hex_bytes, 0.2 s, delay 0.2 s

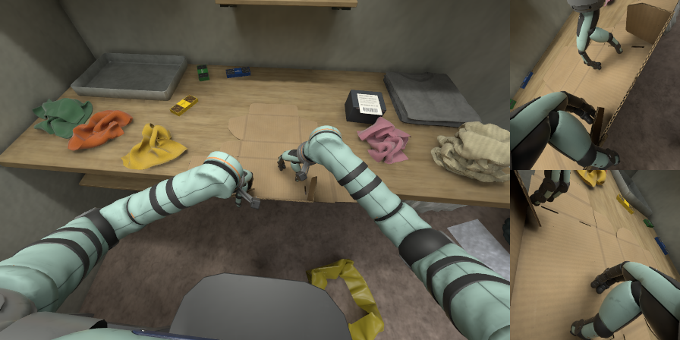R 106 555 369, 9 99 -11, -63 14 76, 54, tips 13 7 104, 18 73 106, 4 73 106. L -38 516 271, -7 99 -16, -34 -17 -93, 53, tips 13 -7 105, 17 -72 105, 4 -73 105. Base. Head 6 49. Camera 1375, -1 82 57, 100 1 0

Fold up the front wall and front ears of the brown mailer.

8038037FF8008008004FC8008008008008008007F37FA8068C575F7D19037F683D5618008008008097F380A800800800800800800800800
